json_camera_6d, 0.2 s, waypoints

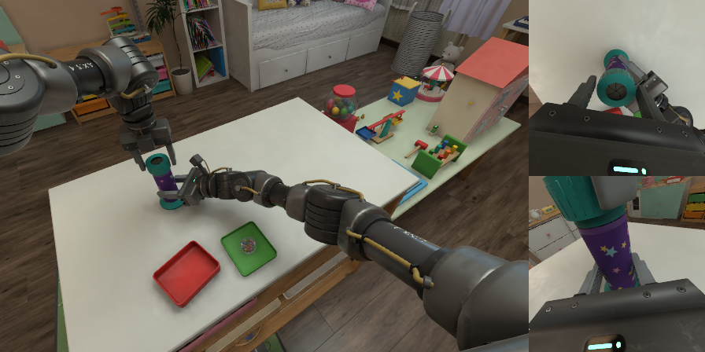R -292 33 769, -95 4 30, 18 -71 68, 49. L -288 -36 697, 0 69 73, 96 -20 19, 69. Camera 1425, 0 -69 -73
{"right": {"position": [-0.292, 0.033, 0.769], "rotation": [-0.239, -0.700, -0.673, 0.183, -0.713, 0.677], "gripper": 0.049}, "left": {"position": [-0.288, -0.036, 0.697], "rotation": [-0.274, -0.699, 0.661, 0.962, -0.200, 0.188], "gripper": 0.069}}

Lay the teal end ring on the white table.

{"right": {"position": [-0.291, 0.033, 0.768], "rotation": [-0.240, -0.699, -0.674, 0.184, -0.714, 0.676], "gripper": 0.036}, "left": {"position": [-0.288, -0.036, 0.697], "rotation": [-0.007, -0.726, 0.687, 1.000, -0.006, 0.005], "gripper": 0.069}}
